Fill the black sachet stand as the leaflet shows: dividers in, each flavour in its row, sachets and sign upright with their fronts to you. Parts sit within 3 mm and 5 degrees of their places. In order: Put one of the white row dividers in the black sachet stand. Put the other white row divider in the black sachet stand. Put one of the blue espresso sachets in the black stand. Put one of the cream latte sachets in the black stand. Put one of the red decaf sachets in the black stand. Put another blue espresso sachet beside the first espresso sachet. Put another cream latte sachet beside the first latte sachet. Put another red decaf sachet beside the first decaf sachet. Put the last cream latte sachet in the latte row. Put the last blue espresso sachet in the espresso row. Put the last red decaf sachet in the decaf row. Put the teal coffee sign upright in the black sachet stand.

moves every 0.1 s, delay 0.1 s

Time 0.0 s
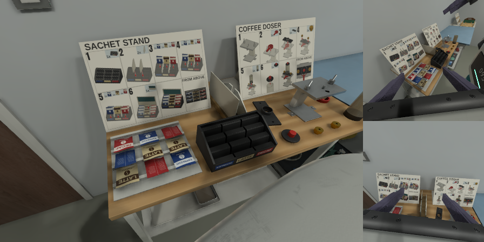C545 R555502346472555579596507528128e625518280 L448531281548553570585493447128e377557215

hold
R500498500 L500498500
R500493500e500493500 L500493500e500493500
R500486500e500486501 L500486500e500486499
R500480500e500480500 L500479500e500480500
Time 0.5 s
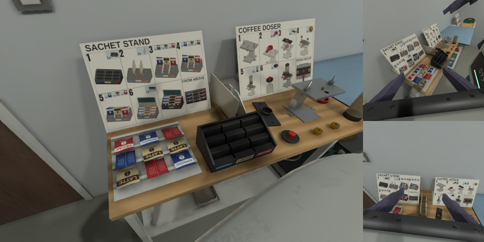C545 R555502346472555579596507528128e625519280 L448531281548553570585493447128e377557215

R500475500e499475498 L500475500e500475502
R500475500e499475498 L500476500e500476502
R500478500e500478499 L500478500e500478501
R500478500e500478499 L500478500e500478500
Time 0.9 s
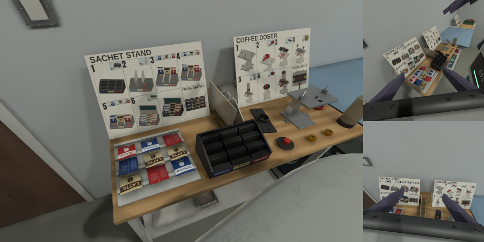C544 R555500346472555579596507528128e625518279 L448530281548553570585493447128e377557216

R500479500e500479500 L500479500e500479499
R500480500e500480501 L500480500e500480499
R500480500e500481501 L500480500e500480500
R500481500e500481501 L500481500e500481500
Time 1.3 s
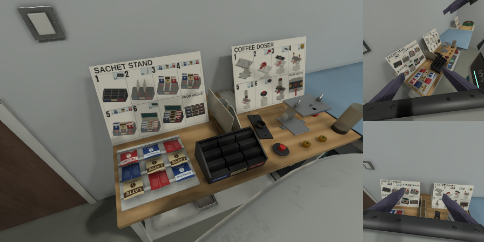C544 R555500346472555579596507528128e625518279 L448530281548553570585493447128e377556216

R500480500e500480500 L500481500e500481500
R500482500e500482501 L500482500e500482499
R500488500e501488504 L500487500e500487497
R500495500
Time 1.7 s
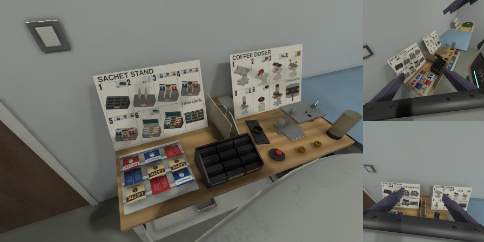C544 R555501346472555579596507528128e625518279 L448530281548553570585493447128e377556216

L500499500
hold
R500499500
hold
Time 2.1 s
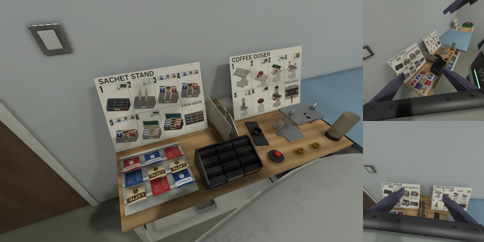C545 R555502346472555579596507528128e625518280 L448531281548553570585493447128e377556215

hold
B499500504
B497500512
B494500521
B492500530
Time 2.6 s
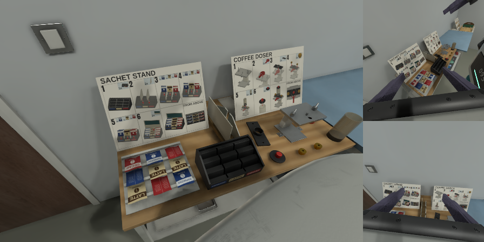C545 R555502346472555579596507528128e625518280 L448531281548553570585493447128e377556215

R499499500 B490500539
B488499547
L499500499 B486499554
B484499560
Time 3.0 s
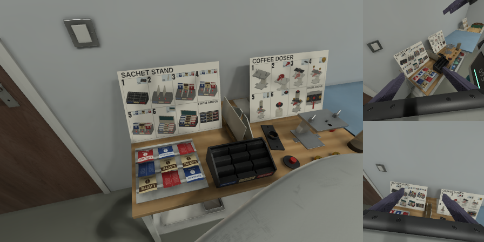C545 R555502346472555579596507528128e625518280 L448531281548553570585493447128e377556215

B483499565
B482499570
R499500500 B481499574
B480499577
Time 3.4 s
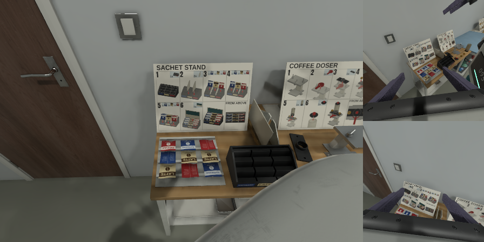C545 R555502346472555579596507528128e625518280 L448531281548553570585493447128e377557215

B480498578
B480498578
B480498578
L500500500 B480499577
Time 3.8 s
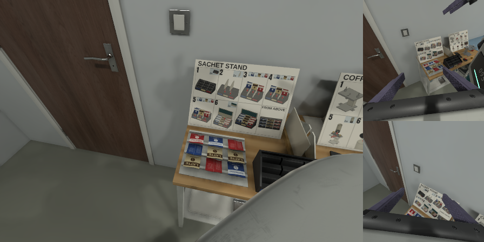C544 R554502346472555579596507528128e625517280 L448531281548553570585493447128e377557215

B481499574
B482499570
B483499566
B484499560
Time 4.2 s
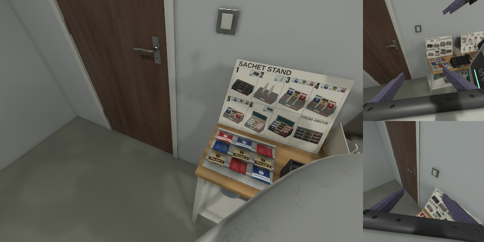C544 R554502346472555579596507528128e625517280 L448531281548553570585493447128e377557215

R501500500 B486499553
B488499546
L501500501 B490500539
B493500531
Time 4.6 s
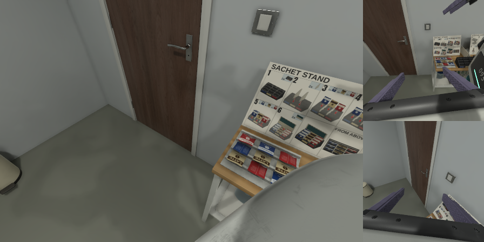C544 R554502346472555579596507528128e625518280 L448531281548553570585493447128e377557215

B495500522
B497500512
R502500500 L501500501
B500500493
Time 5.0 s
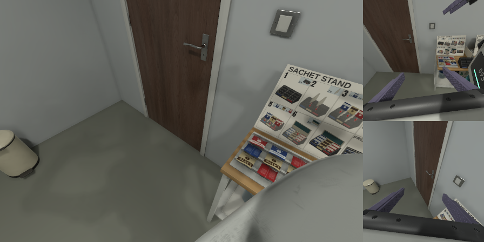C544 R555502346472555579596507528128e625518280 L448531281548553570585493447128e377556215

B500500483
B500500472
R501500499 B500500463
B500500454
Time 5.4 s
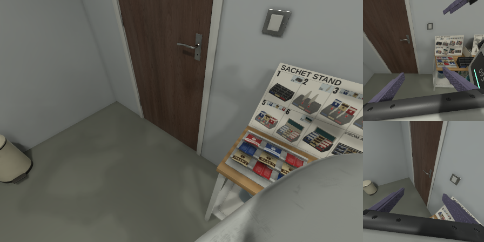C545 R555502346472555579596507528128e625518280 L448531281548553570585493447128e377556215

L500500501 B500500446
R501500500 B499500438
L501500500 B499500433
B500500428
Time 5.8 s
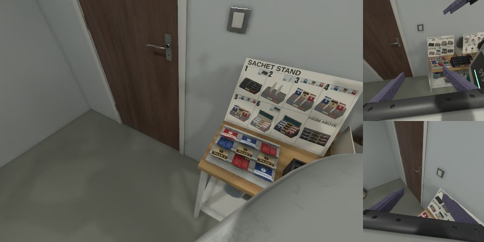C545 R555502346472555579596507529128e625518280 L448531281548553570585493447128e377556215

B501500425
B500500424
B500500424
R501500499 B500500424
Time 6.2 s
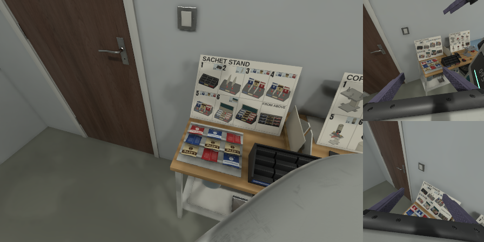C545 R555502346472555579596507529128e625518280 L448531281548553570585493447128e377556215

L500500500 B500500427
B500500431
B500500437
B500500444
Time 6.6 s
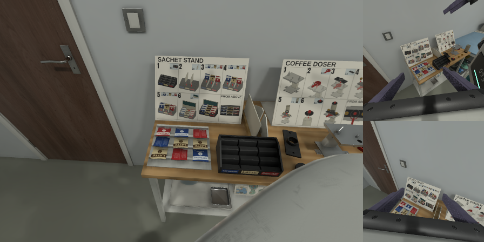C545 R555502346472555579596507529128e625519280 L448531281548553570584493447128e377556215

B500500451
R499500500 B500500459
B500500469
R499500500 L499500499 B500500480
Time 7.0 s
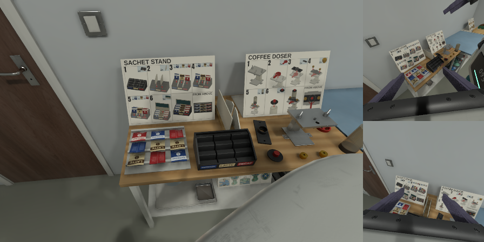C545 R555502346472555579596507529128e625519280 L448531281548553570585493447128e377556215

B500500490
R499500500
hold
hold
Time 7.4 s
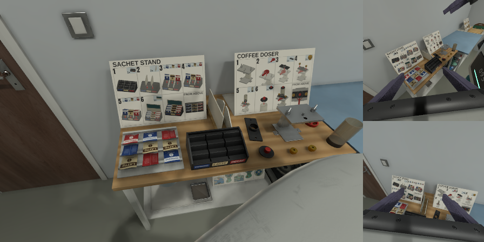C545 R555502346472555579596507529128e625518280 L448531281548553570585493447128e377556215

hold
R500507504499500500460
R499517508497500499460
R499530515495501498460
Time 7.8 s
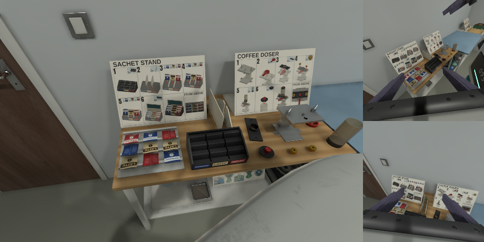C544 R555504347472556578596508528128e625519281 L448531281548553570585493447128e377556215

R499541520493502498460
R499547523491502498460e498519517
R499549524491502497460e501512505
R499550523491502496460
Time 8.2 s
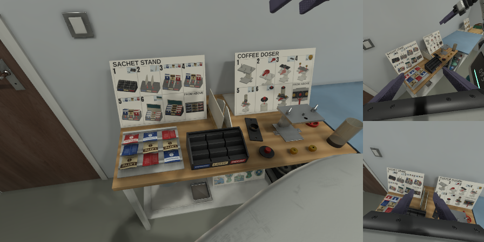C545 R554522356476565572596508525054e624527289 L448531281548553570585493447128e377556215

R499549523491502497500
R499550523491502497500
R500549524492502497500
R499549524492502497500
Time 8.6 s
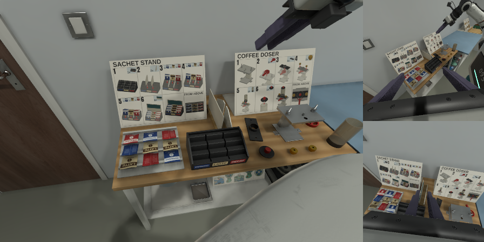C545 R554545367481576562597506522025e624528290 L448531281548553570585493447128e377556215

R499549523492502497500
R499549524492502497500
R499549524491502497500
R499549524491502497500
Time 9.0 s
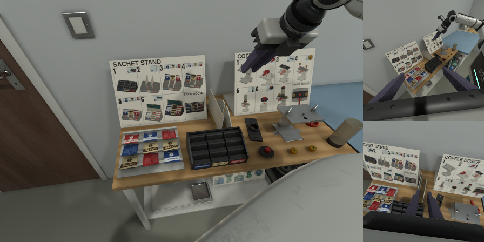C544 R553567378486584552598504519025e621531298 L448531281548553570585493447128e377556215

R499549523492502497500
R499548523493502497500
R500545522493502497500
R500539519494502497500
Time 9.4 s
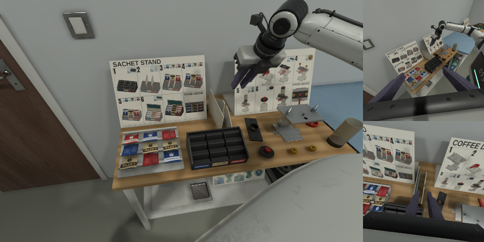C544 R553589388491591541599503515025e614541310 L448531281548553570585493447128e377556215

R500531515495502497500
R500520510497501498500
R500511506499501499500
R500505503
